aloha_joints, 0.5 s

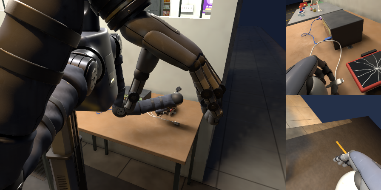R joints -11 80 73 119 96 -115 21, 306 -456 538, 0 0 -100, 100 0 0, 96, tips 15 -12 123, 21 106 124, 4 106 125, -13 107 122, -28 104 102. L joints 5 -5 13 97 -50 -115 139, 354 397 46, 15 39 -91, 93 -37 0, 2, tips 18 -34 107, 18 -56 109, 7 -45 63, -10 -43 56, -22 -42 51. Torso joints 844. Base. Camera 281 -720 675, -5 91 -41, 100 6 2
[0.082, -0.092, 0.228, 1.699, -0.870, -2.012, 2.423, 0.02, 0.018, -0.034, 0.107, 0.018, -0.056, 0.109, 0.007, -0.045, 0.063, -0.010, -0.043, 0.056, -0.022, -0.042, 0.051, -0.186, 1.395, 1.280, 2.076, 1.684, -2.012, 0.374, 1.00, 0.015, -0.012, 0.123, 0.021, 0.106, 0.124, 0.004, 0.106, 0.125, -0.013, 0.107, 0.122, -0.028, 0.104, 0.102, 0.844, 0.000, 0.000, 0.000]

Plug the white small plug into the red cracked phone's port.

[0.098, -0.071, 0.236, 1.672, -0.845, -2.009, 2.436, 0.00, 0.020, -0.054, 0.093, 0.023, -0.037, 0.094, 0.007, -0.045, 0.063, -0.011, -0.042, 0.057, -0.022, -0.042, 0.051, -0.187, 1.397, 1.279, 2.077, 1.685, -2.011, 0.376, 1.00, 0.015, -0.012, 0.123, 0.021, 0.106, 0.124, 0.004, 0.106, 0.125, -0.013, 0.107, 0.122, -0.028, 0.104, 0.102, 0.845, 0.000, 0.000, 0.000]
